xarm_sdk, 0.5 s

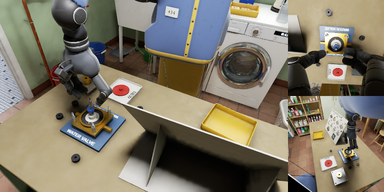R 720 -158 134, -1 0 -100, -13 -99 0, 47, tips 0 -41 167, 15 29 160, -15 29 160. Camera 1090 161 552, -71 -25 -66, -36 93 3
arm.set_servo_cartesian([720.4, -157.8, 134.4, 179.7, 0.7, -7.5])
arm.set_gripper_position(263)
arm.move_thumb(0.0, -40.5, 167.4)
arm.move_index(15.2, 29.1, 160.3)
arm.move_middle(-15.2, 29.1, 160.3)

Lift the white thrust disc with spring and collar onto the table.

arm.set_servo_cartesian([723.1, -155.1, 125.0, 180.0, 0.3, -7.4])
arm.set_gripper_position(202)
arm.move_thumb(0.0, -35.2, 162.3)
arm.move_index(15.2, 24.4, 158.9)
arm.move_middle(-15.2, 24.4, 159.0)
